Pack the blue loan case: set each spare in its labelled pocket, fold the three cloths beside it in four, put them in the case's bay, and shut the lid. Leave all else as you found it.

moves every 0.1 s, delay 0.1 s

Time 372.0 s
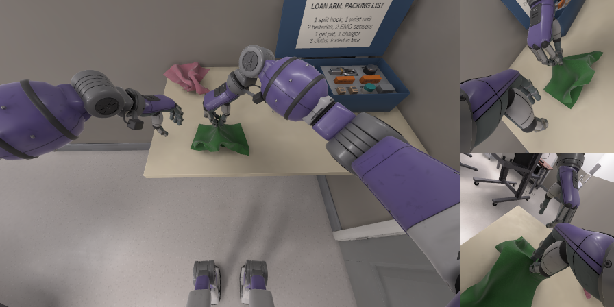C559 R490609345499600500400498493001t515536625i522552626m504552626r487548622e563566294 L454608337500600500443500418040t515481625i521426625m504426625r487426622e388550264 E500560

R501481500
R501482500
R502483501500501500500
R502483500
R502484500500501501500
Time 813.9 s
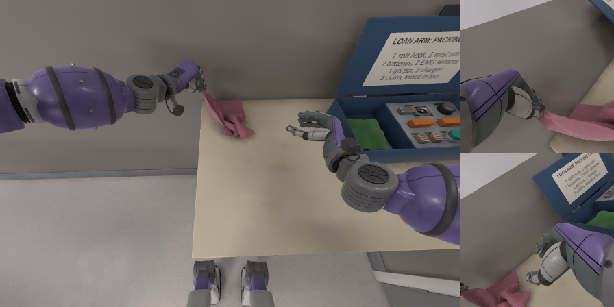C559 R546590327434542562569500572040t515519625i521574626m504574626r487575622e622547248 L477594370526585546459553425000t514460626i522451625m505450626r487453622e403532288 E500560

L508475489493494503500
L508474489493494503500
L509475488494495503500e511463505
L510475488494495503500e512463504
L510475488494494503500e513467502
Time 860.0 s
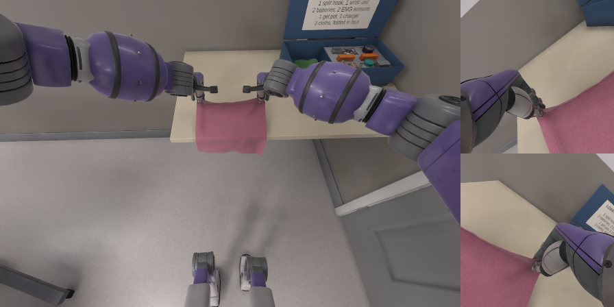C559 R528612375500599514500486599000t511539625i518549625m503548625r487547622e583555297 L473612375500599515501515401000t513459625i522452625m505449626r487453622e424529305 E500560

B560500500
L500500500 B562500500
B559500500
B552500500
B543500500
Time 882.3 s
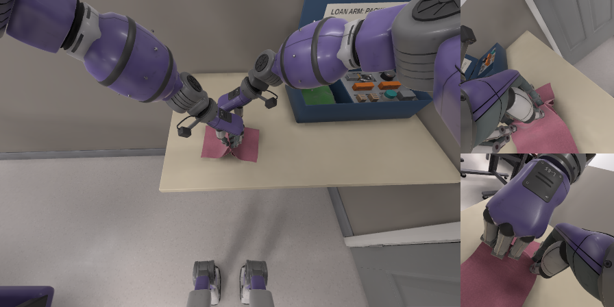C559 R500614347500600500400500499000t515535625i520550625m505551625r487547621e565525306 L501614327500600505400500499001t514462625i521444625m504448626r488451622e437509303 E500560

R499483502 L500483502e496487496
R499483501 L499483502e496488496
R499483501 L499483502e498487496
R498484502 L499483502e499487496
R498484502 L499484502e498489496
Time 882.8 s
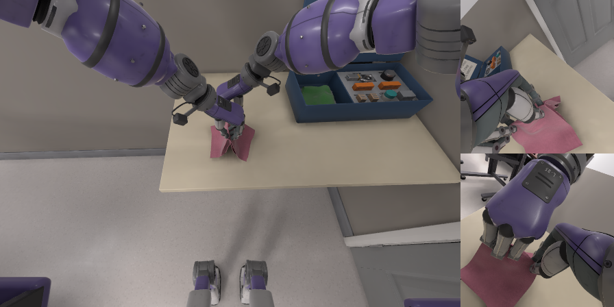C559 R500605349500600500400500499000t515535625i520550625m505551625r487547621e565519306 L500605329500600504400500499001t514462625i521444625m504448626r488451622e435502301 E500560

R498483503 L498483503e496488495
R498482504e503495499 L498482504e497488495
R497483504e503497499 L498483504e498488495
R498485503 L498485504e500490496
R498487503 L499488503e499493497
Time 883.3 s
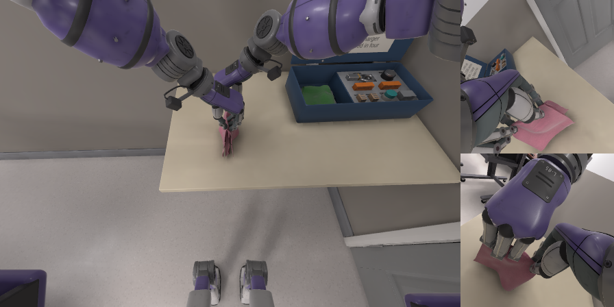C559 R498596350500600500400500499000t515535625i520550625m505551625r487547621e566515305 L499596330500600504400500499001t514462625i521444625m504448626r488451622e434496298 E500560

R498492502 L499491502
R499495502 L499495501
hold
hold
hold
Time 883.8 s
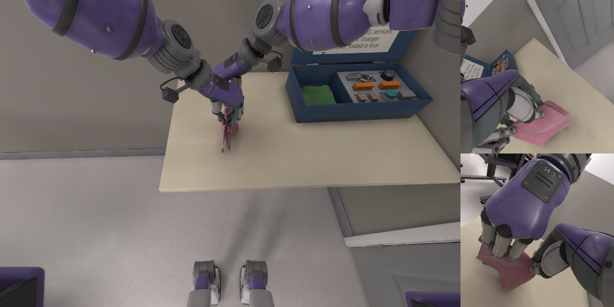C559 R498594351500600500400500499000t515535625i520550625m505551625r487547621e566514305 L499594331500600504400500499001t514462625i521444625m504448626r488451622e434495298 E500560

hold
hold
hold
hold
hold
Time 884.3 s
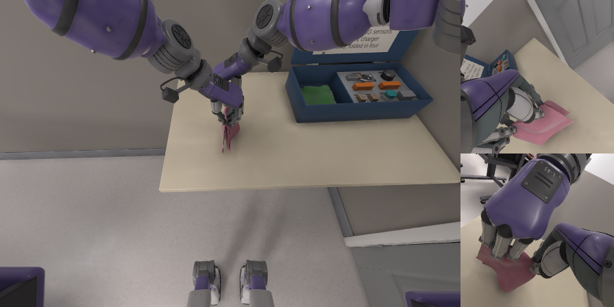C559 R498594351500600500400500499000t515535625i520550625m505551625r487547621e566514305 L499594331500600504400500499001t514462625i521444625m504448626r488451622e434495298 E500560

hold
hold
hold
hold
hold
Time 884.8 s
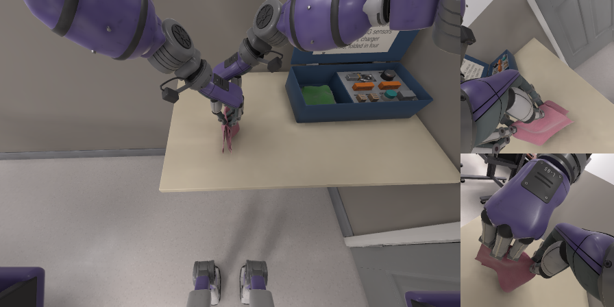C559 R498594351500600500400500499000t515535625i520550625m505551625r487547621e566514305 L499594331500600504400500499001t514462625i521444625m504448626r488451622e434495298 E500560

hold
hold
hold
hold
hold
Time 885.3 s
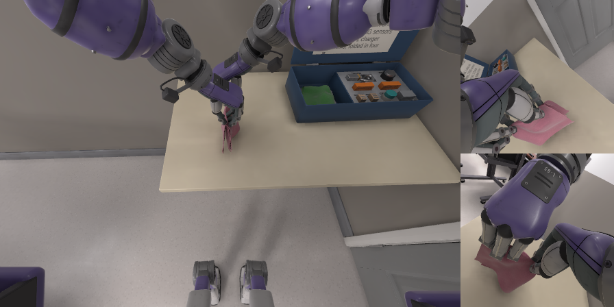C559 R498594351500600500400500499000t515535625i520550625m505551625r487547621e566514305 L499594331500600504400500499001t514462625i521444625m504448626r488451622e434495298 E500560

hold
hold
hold
hold
hold
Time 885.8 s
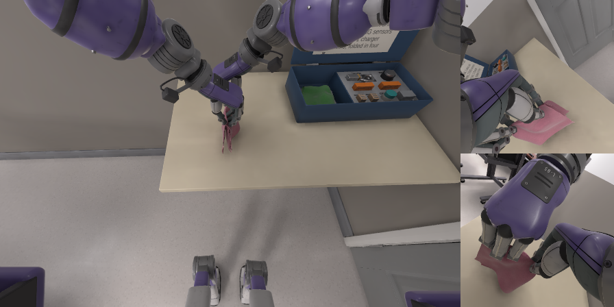C559 R498594351500600500400500499000t515535625i520550625m505551625r487547621e566514305 L499594331500600504400500499001t514462625i521444625m504448626r488451622e434495298 E500560

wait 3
B502497500
B506492500
B512486500
B517481500
B520477500
B523473500
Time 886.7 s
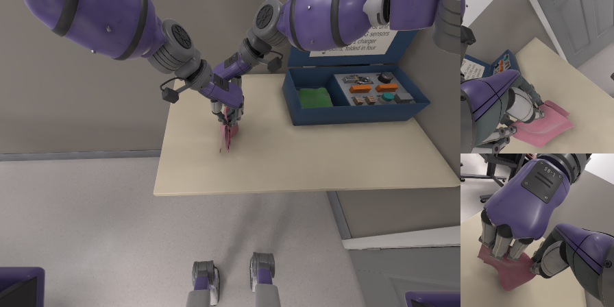C559 R498594351501600500400501499000t515535625i520550625m505551625r487547621e567514306 L499594331500600504400500499001t514462625i521444625m504448626r488451622e435495299 E500560

B526470500
B529466501
B531465501
B532463500
B532463500
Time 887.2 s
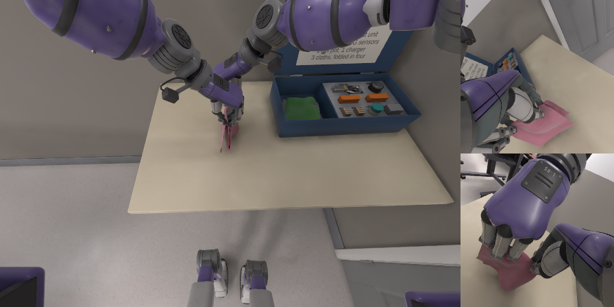C559 R498594351500600500400500499000t515535625i520550625m505551625r487547621e568514306 L499594331500600504400500499001t514462625i521444625m504448626r488451622e436495299 E500560

B532463500
B531464500
B529467500
B527469500
B524473500
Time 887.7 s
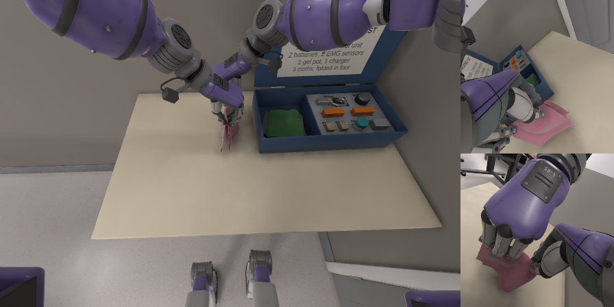C559 R498594351500600500400500499000t515535625i520550625m505551625r487547621e567514306 L499594331500600504400500499001t514462625i521444625m504448626r488451622e435495299 E500560

B520476501
B516481501
B513485500
B508491500
hold
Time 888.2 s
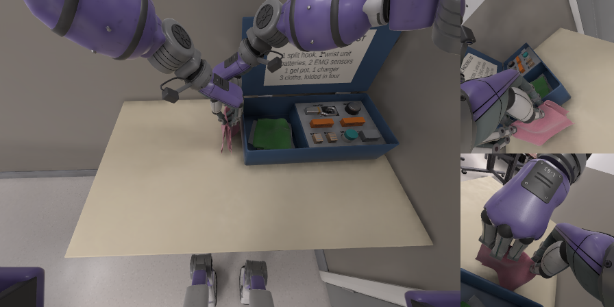C559 R498594351500600500400500499000t515535625i520550625m505551625r487547621e566514305 L499594331500600504400500499001t514462625i521444625m504448626r488451622e434495298 E500560

hold
hold
hold
hold
hold
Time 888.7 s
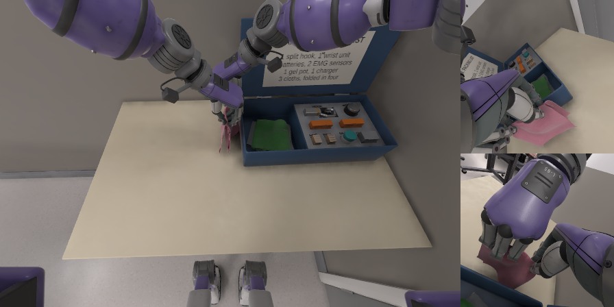C559 R498594351500600500400500499000t515535625i520550625m505551625r487547621e566514305 L499594331500600504400500499001t514462625i521444625m504448626r488451622e434495298 E500560

hold
hold
hold
hold
hold
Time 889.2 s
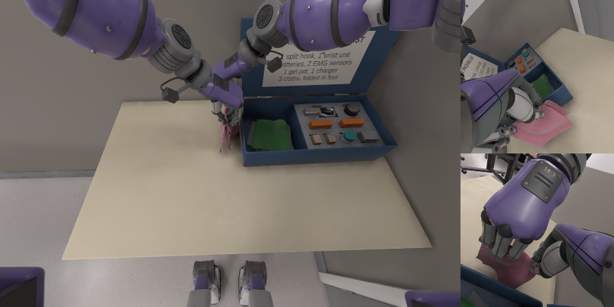C559 R498594351500600500400500499000t515535625i520550625m505551625r487547621e566514305 L499594331500600504400500499001t514462625i521444625m504448626r488451622e434495298 E500560

hold
hold
hold
hold
hold
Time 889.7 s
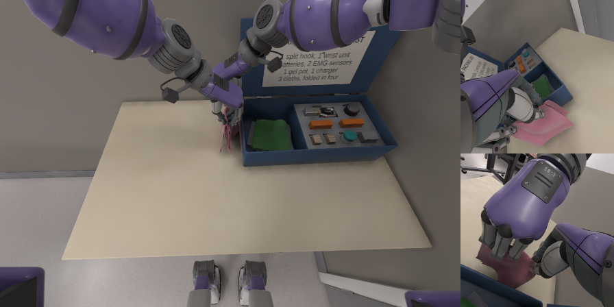C559 R498594351500600500400500499000t515535625i520550625m505551625r487547621e566514305 L499594331500600504400500499001t514462625i521444625m504448626r488451622e434495298 E500560

hold
hold
hold
hold
hold
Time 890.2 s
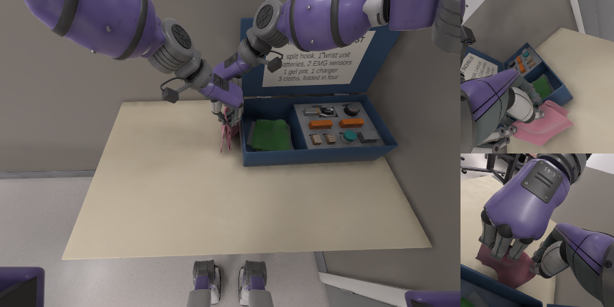C559 R498594351500600500400500499000t515535625i520550625m505551625r487547621e566514305 L499594331500600504400500499001t514462625i521444625m504448626r488451622e434495298 E500560

hold
hold
hold
hold
hold
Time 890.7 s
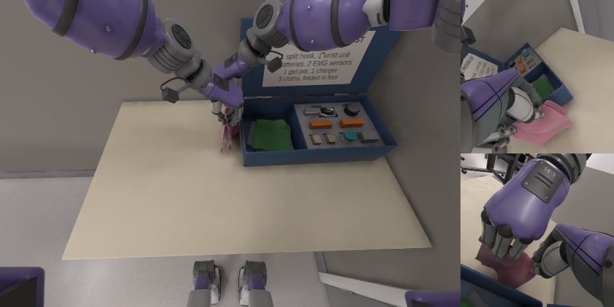C559 R498594351500600500400500499000t515535625i520550625m505551625r487547621e566514305 L499594331500600504400500499001t514462625i521444625m504448626r488451622e434495298 E500560

hold
L501500500
R504500500 L504500501
R509500501 L508501501
R514501502 L513501501
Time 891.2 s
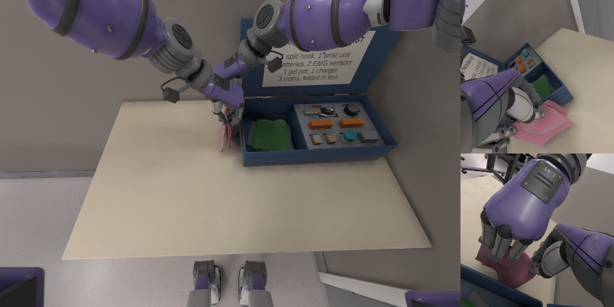C559 R499594351500600500400500499000t515535625i520550625m505551625r487547621e567514305 L500594331500600504400500499001t514462625i521444625m504448626r488451622e435495298 E500560

R517502502 L517502502
R518503502 L519503503
R519503502500501500500 L520504502e512507505
R519504502 L519504501501501500500e509509505
R518504501 L518504501e508508504
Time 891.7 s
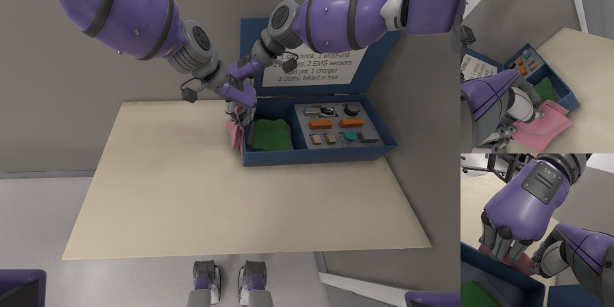C559 R508595352500600500400500500000t514535625i520550625m505551625r487547621e573515303 L509595332500600504400500499001t514462625i521444625m504448626r488451622e442498301 E500560

R518505500500500501500 L518505500e512507504
R517505500500500502500 L517506500500500501500e514507504
R517507500500500502500 L517506500500499502500e516505503
R517508500500500502500 L517507500500500502500e517506503
R515508500500500502500 L515509500500500502500e514508503
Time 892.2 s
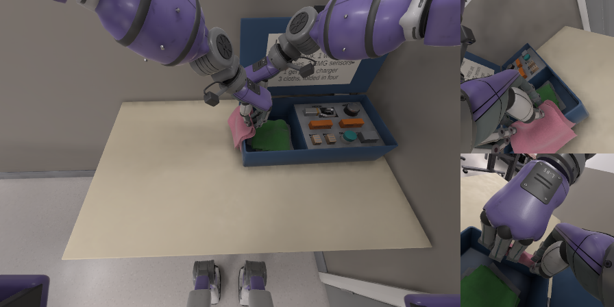C559 R518598352498600500400498500000t514535625i520550626m505551625r487547621e580518301 L519598332498600505400498499001t514462625i521444625m504448626r488451622e450501303 E500560

R514508500500500502500 L514509500500500502500e513509503
R513509500500500502500 L512509500501500502500e513507502
R511511500499500502500 L511510499500500502500e513508502
R510510501500500502500m500495498 L510510500500500502500e511509502
R509510500500500502500 L510510500500500502500e513507501
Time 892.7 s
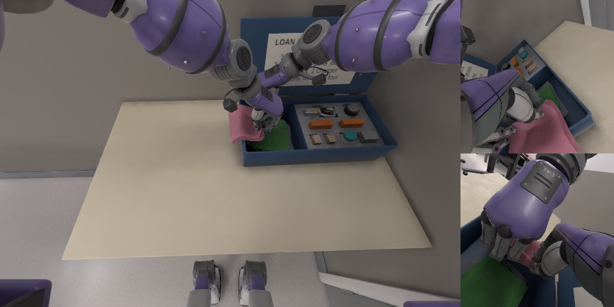C559 R524603352494600500400494500000t514535625i520550626m505551625r487547621e584524299 L525603332494600505400494500001t514462625i521444625m504448626r488451622e457506304 E500560

R509511500500500503500 L509511500500500502500e512507501
R509511500e503508498 L508510500501500502500e511509501
R508511500500500502500e504510497 L508510500500500502500e510509501
R507509500500500502500 L508509500500500502500e510508500
R509510500500500502500 L508510500500500502500e512508500
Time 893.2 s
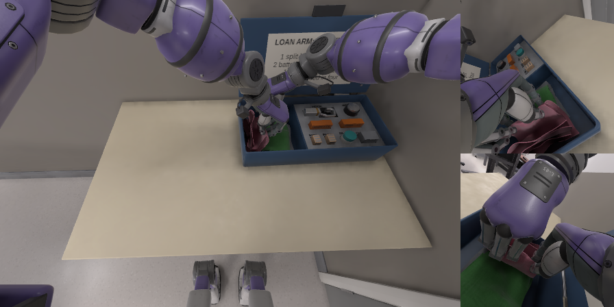C559 R529609352490599500401490500000t514535625i520550625m504551625r487547621e586529298 L530609333490599505401490500001t514462625i521444625m504448626r488451622e463511305 E500560

R509509500500500502500 L509509500500500502500e511509500
R509509499500500502500 L508509500500500502500e509509500
R508506500 L509506501501500502500e508507499
R508506500500500501500 L508507499
R508503501500500502500 L508504500500500501500
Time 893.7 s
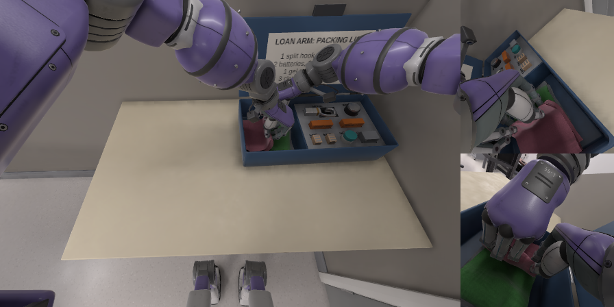C559 R533613352486599500401486499000t514535625i520550625m504551625r487547621e588533297 L534613333486599505401486500001t514462625i521444625m504448626r488451622e468515305 E500560

R508505499 L508505499500500502500
R509503500500500501500 L509503500e507506499
R508503500500500502500 L509502500500500501500
R508502500 L507502500
R506501500 L506501500500500501500
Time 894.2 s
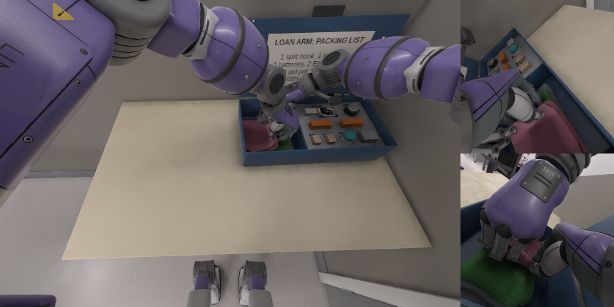C559 R537615352483599500401483499000t514535625i520550625m504551625r487547621e589536296 L538615333484599505401484500001t514462625i521444625m504448626r488451622e472518304 E500560

R505500500 L505500500e504504500
R502500500500500501500 Le500502500
hold
R500500500500500500500
hold
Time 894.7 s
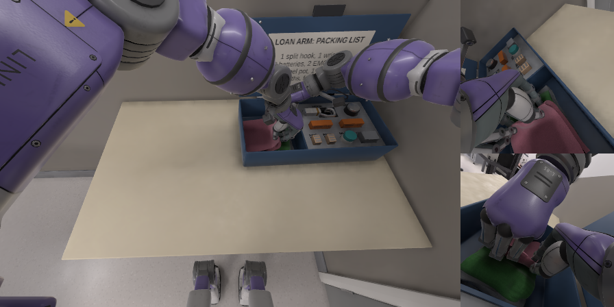C559 R539615352482598500402482500000t514535625i520550625m504551625r487547621e590536295 L540615333483598505401483500001t514462625i521444625m504448626r488451622e473519304 E500560

R500500500
hold
R501500500 L501500500
R502500500 L502501500e500505501
R504501500 L504501500e501507501
R506501500 L506501500e502506500
R507502500 L508502500e504506499
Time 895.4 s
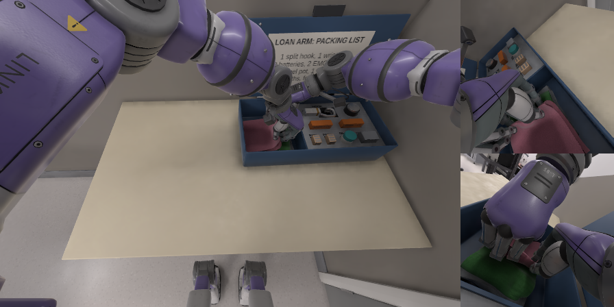C559 R540615352483598500402483499000t514535625i520550625m504551625r487547621e590537295 L541615333483598505401483500001t514462625i521444625m504448626r488451622e473521304 E500560

R508502501 L508502500e504507499
R508501501 L508501500e504507499
R507501500 L507501500e504508500
R506502500 L506502500e502506499
R505501500 L505501500e502506500
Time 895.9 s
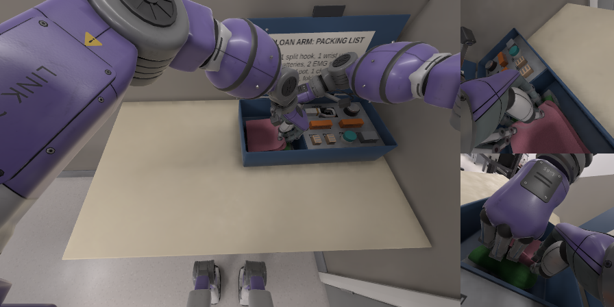C559 R544616352482598500402482499000t514535625i520550625m504551625r487547621e591538294 L545616333483598505401483500001t514462625i521444625m504448626r488451622e475525303 E500560

R503500500 L503500500e501504500
R502500500 Le501501500
hold
hold
hold
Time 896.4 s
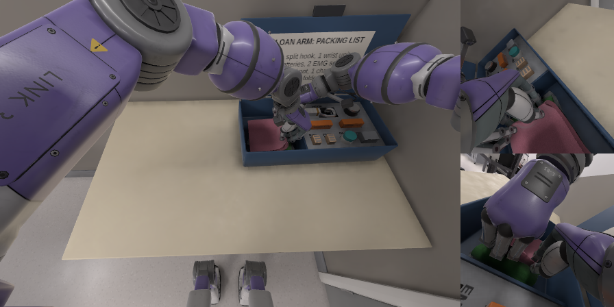C559 R545616353482598500402482499000t514535625i520550626m504551625r487547621e591538294 L546616333483598505401483500001t514462625i521444625m504448626r488451622e475525303 E500560

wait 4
Rt502518494i500491496m500496498r500502500 Lt502483494i499506498m501505497r500499500
Rt501507497i501502499m500504499r500508501 Lt501494497i499499499m500497498r499493500
Rt501495499i500513500m500511500r500519502 Lt501507499i500492500m500489499r500485500
Rt500490500i500516501m500511500r500518500 Lt500512500i500490501m500486500r500484499
Rt500488501i499515500m500513501r501513500 Lt500514501i500490501m500488500
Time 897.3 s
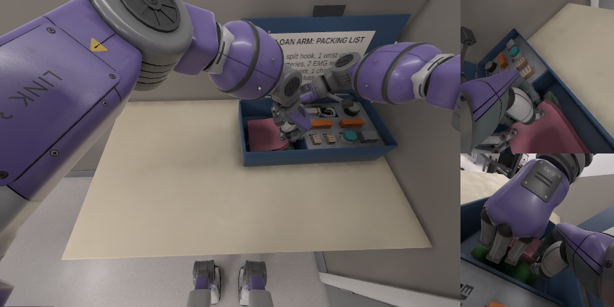C559 R545616353483598500402483499013t515533624i521561626m504560625r487563623e591538294 L546616333483598505401483500014t515467624i521437625m504438625r487438622e475525303 E500560

Rt500493500i500507499m500508500r501505499 Lt500508500i500495500m500494500r500494500
Rt500498500i500502499m500504500 Lt500502500m500499500
hold
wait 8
R500499500 L500499500
R500498500 L499498500e496501501
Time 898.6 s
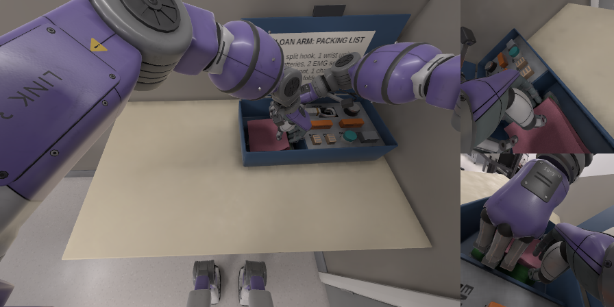C559 R545616353482598500402482499026t515526624i521568625m504567625r488568622e591538294 L546616333483598505401483500026t515474624i521432625m504433625r487432622e475525303 E500560

R500495500 L499495500e495501502
R499493500 L500493499e494498501
R499491500 L500491500e496496501
R499490500 L499489500e494494501
R499488500 L499488500e494496502
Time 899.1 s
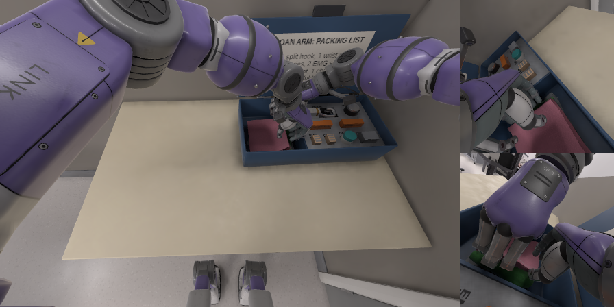C559 R545612353482598500402482500026t515526624i521568625m504567625r488568622e592535294 L546612333483598505401483500026t515474624i521432625m504433625r487432622e473524304 E500560

R499486500 L499487500e494496502
R499484500500500499500 L498484500e491494502
R499482500500500498500 L498482500500500499500e488494502
R498482499 L499481500500500498500e487496502
R498481500500500499500 L499481500500500498500e488497502
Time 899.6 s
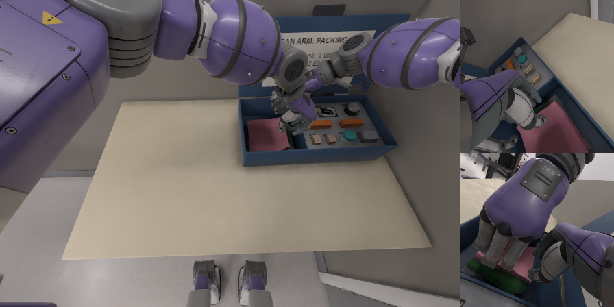C559 R544603353484599500401484500026t515526624i521568625m504567625r488568622e595529293 L545603333484599505401484500026t515474624i521432625m504433625r487432622e467521305 E500560

R499484500500500499500 L499484500e491499502
R500488500500500499500 L499488500499500499500e492499501
R500494500
hold
R500500500 L500500500
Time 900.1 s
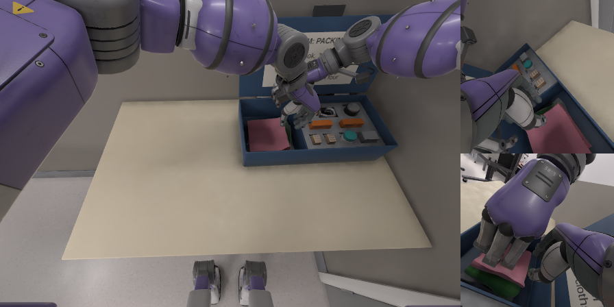C559 R544598353486599500401486500026t515526624i521568625m504567625r488568622e595525293 L545598333486599505401486500026t515474624i521432625m504433625r487432622e464521306 E500560

hold
E498498
E482483
E455458
E430435
E423428
E441445
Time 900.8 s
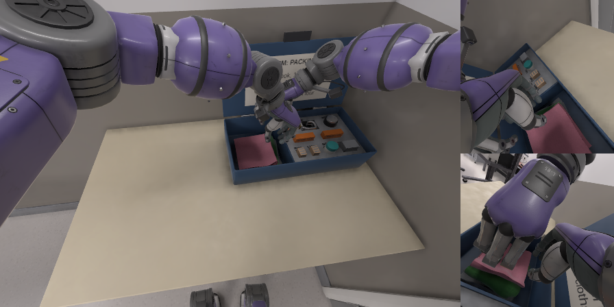C549 R521601356486599498403486481026t515526624i521568625m504567625r488568622e583528307 L525601336485599502403486481026t515474624i521432625m504433625r487432622e451523295 E489550

hold
hold
hold
hold
hold
